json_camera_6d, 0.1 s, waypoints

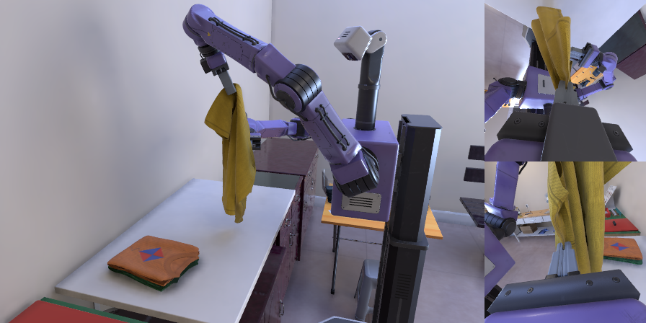R 17 -31 1211, -2 43 -90, -100 -1 2, 3. L -36 -219 1084, 38 75 55, -14 -54 83, 3. Base. Camera 610, 0 -95 -30
{"right": {"position": [0.017, -0.031, 1.211], "rotation": [-0.002, -0.901, -0.434, -1.000, -0.007, 0.019], "gripper": 0.003}, "left": {"position": [-0.036, -0.219, 1.084], "rotation": [-0.915, 0.392, 0.097, -0.141, -0.535, 0.833], "gripper": 0.003}, "base": [0.000, 0.000, 0.000]}

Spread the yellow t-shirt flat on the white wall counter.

{"right": {"position": [0.017, -0.031, 1.211], "rotation": [-0.003, -0.903, -0.430, -1.000, -0.010, 0.026], "gripper": 0.000}, "left": {"position": [-0.036, -0.219, 1.085], "rotation": [-0.913, 0.396, 0.096, -0.144, -0.534, 0.833], "gripper": 0.003}, "base": [0.000, 0.000, 0.000]}
